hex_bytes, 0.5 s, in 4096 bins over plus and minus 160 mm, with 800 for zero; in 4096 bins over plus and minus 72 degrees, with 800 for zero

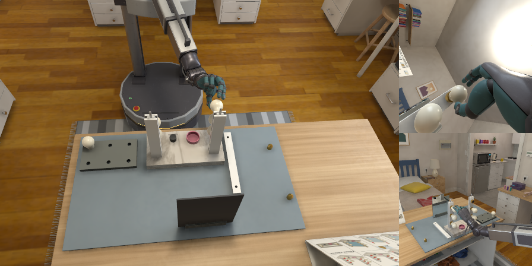R 93 730 633, 2 3 -100, 44 -90 -2, 50, tips 15 15 122, 24 80 123, 7 80 123, -9 31 78, -18 32 70. Base. Camera 973, 4 83 56, 100 -5 0

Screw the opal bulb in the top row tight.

82B7EA8267B17A11E375E800800800800800800800800800800800800800800800800800800
